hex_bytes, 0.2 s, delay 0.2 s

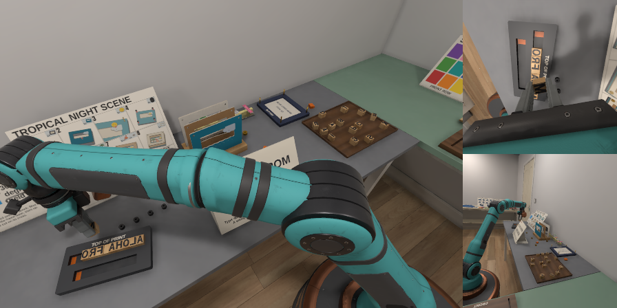R -395 518 248, 9 99 -13, -54 16 82, 24. Base. Camera 632, -4 73 68, 100 6 0

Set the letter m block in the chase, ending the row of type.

8C080190F80F81F8B8FFE800800800
